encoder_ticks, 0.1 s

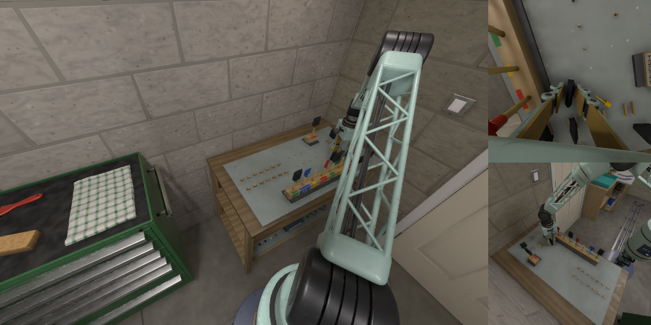R joints 56 63 75 0 42 -123, 556 -785 49, 0 0 -100, 92 -40 0, 31. Torso joints 187. Base. Camera 52 171 860, 63 -34 -70, -48 -88 0
2687,2766,2904,2048,2524,653,31,187,0,0,2048

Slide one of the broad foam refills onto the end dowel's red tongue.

2687,2766,2905,2048,2522,654,0,187,0,0,2048
